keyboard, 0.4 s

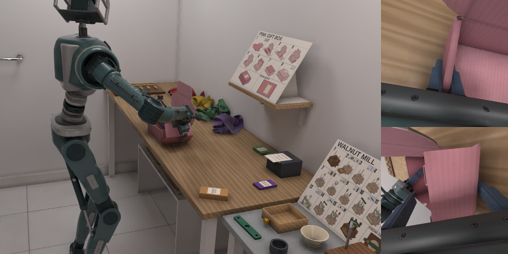R -28 688 1880, -17 64 75, 41 74 -53, 110. L -114 757 2114, 56 80 21, 39 -4 -92, 9. Base. Camera 1586, 2 34 94, 100 -6 0

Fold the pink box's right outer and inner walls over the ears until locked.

R> a15 r13 w33 i1 l4 x14 L> x9
